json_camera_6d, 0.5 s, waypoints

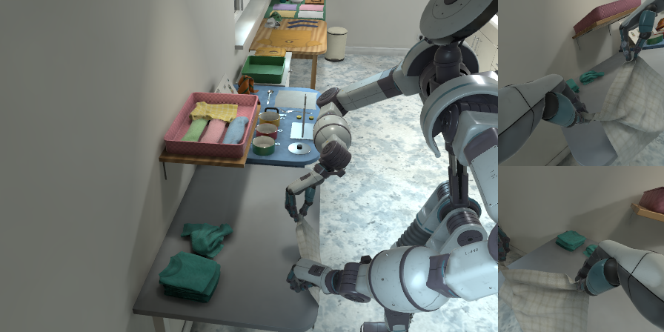R 177 179 1506, -5 97 23, -100 -4 -5, 0, tips 20 53 153, 29 66 156, 6 62 155. L 167 364 1302, -11 61 79, 84 48 -25, 0, tips 17 -57 152, 32 -63 155, 3 -65 156. Base. Camera 1892, -1 -83 -56
{"right": {"position": [0.177, 0.179, 1.506], "rotation": [0.036, 0.230, -0.973, -0.998, -0.042, -0.047], "gripper": 0.000, "thumb": [0.020, 0.053, 0.153], "index": [0.029, 0.066, 0.156], "middle": [0.006, 0.062, 0.155]}, "left": {"position": [0.167, 0.364, 1.302], "rotation": [0.531, -0.632, 0.565, 0.840, 0.481, -0.251], "gripper": 0.000, "thumb": [0.017, -0.057, 0.152], "index": [0.032, -0.063, 0.155], "middle": [0.003, -0.065, 0.156]}, "base": [0.000, 0.000, 0.000]}

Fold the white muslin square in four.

{"right": {"position": [0.129, 0.201, 1.530], "rotation": [0.101, 0.247, -0.964, -0.976, -0.165, -0.145], "gripper": 0.000, "thumb": [0.025, 0.086, 0.138], "index": [0.029, 0.042, 0.144], "middle": [0.007, 0.050, 0.149]}, "left": {"position": [0.127, 0.379, 1.319], "rotation": [0.532, -0.615, 0.582, 0.821, 0.544, -0.175], "gripper": 0.000, "thumb": [0.026, -0.088, 0.138], "index": [0.028, -0.042, 0.145], "middle": [0.007, -0.050, 0.149]}, "base": [0.000, 0.000, 0.000]}
